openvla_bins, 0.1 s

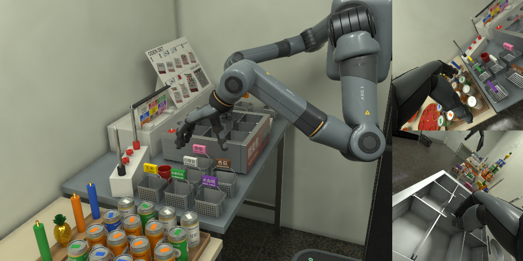R 137 -61 1594, 4 94 33, -42 31 -85, 0, tips 17 41 124, 24 54 125, 6 54 124, -14 43 56. L 21 36 1040, 5 91 40, 91 13 -40, 96, tips 17 13 122, 29 -106 123, 6 -107 125, -18 -107 121. Base. Camera 741, -5 -91 -40

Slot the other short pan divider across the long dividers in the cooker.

128 128 128 128 128 128 0 128 127 128 128 129 128 128 130 128 128 128 128 128 128 128 128 128 128 255 128 128 128 128 128 128 128 128 128 128 128 128 128 128 128
